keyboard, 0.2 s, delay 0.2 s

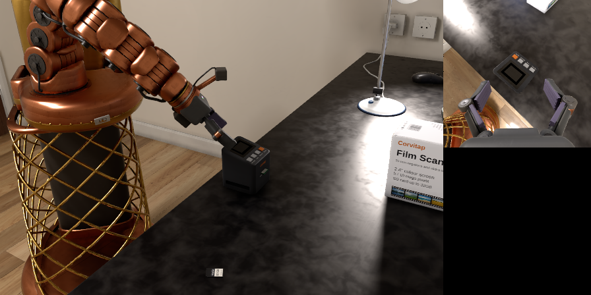R -4 469 958, 65 75 12, 19 0 -98, 96. Camera 601, -2 46 89, 100 4 0

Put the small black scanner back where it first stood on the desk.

> d5 f2 s5 q8 j1
